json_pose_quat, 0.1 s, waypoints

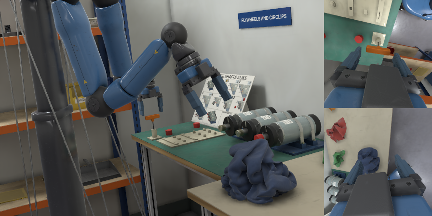R 506 -306 330, 43 -9 -90, -65 -72 -24, 94. L 121 626 144, 0 0 -100, -81 -59 0, 94. Camera 595 -1547 562, -19 97 -18, 98 17 -11
{"right": {"position": [0.506, -0.306, 0.330], "rotation": [0.040, -0.901, 0.371, -0.222], "gripper": 0.094}, "left": {"position": [0.121, 0.626, 0.144], "rotation": [0.001, 0.892, -0.453, 0.002], "gripper": 0.094}}

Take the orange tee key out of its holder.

{"right": {"rotation": [0.041, -0.901, 0.372, -0.219]}, "left": {"position": [0.121, 0.627, 0.128], "rotation": [-0.003, 0.892, -0.452, 0.002]}}
